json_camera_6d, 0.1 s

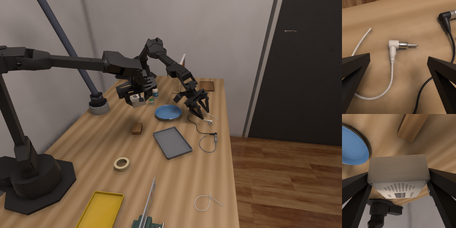R -138 -55 812, -11 47 87, -91 31 -29, 56. L 158 0 926, 47 86 21, -51 46 -73, 66. Camera 558, -2 -83 -55
{"right": {"position": [-0.138, -0.055, 0.812], "rotation": [0.408, 0.824, -0.393, -0.906, 0.312, -0.286], "gripper": 0.056}, "left": {"position": [0.158, 0.000, 0.926], "rotation": [0.721, -0.234, -0.652, -0.510, 0.456, -0.729], "gripper": 0.066}}

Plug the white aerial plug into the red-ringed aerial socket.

{"right": {"position": [-0.138, -0.055, 0.812], "rotation": [0.409, 0.824, -0.393, -0.906, 0.314, -0.284], "gripper": 0.046}, "left": {"position": [0.160, 0.003, 0.927], "rotation": [0.722, -0.235, -0.651, -0.510, 0.456, -0.729], "gripper": 0.066}}
